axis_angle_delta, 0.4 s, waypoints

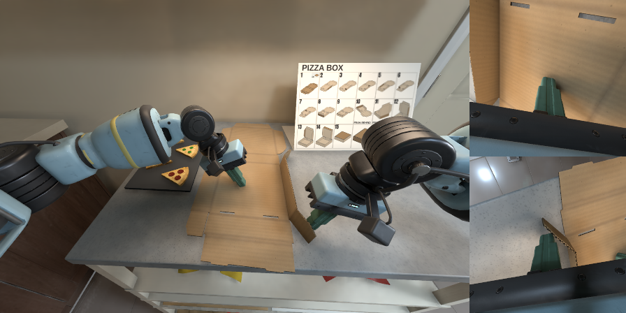R 411 -155 33, 2 26 -97, 6 96 26, 0. L 537 1 16, -2 -49 -87, 6 87 -49, 0. Base. Head 3 39. Camera 223 5 362, 78 4 -63, 5 -100 0

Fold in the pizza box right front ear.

right position: -3.2 3.9 -1.0; rotation: -0.89 0.44 0.10 0.5
left position: 0.0 -0.2 -1.2; rotation: 0.96 0.25 -0.14 0.8
base: 0.0 0.0 0.0
head: -0.1 -0.1
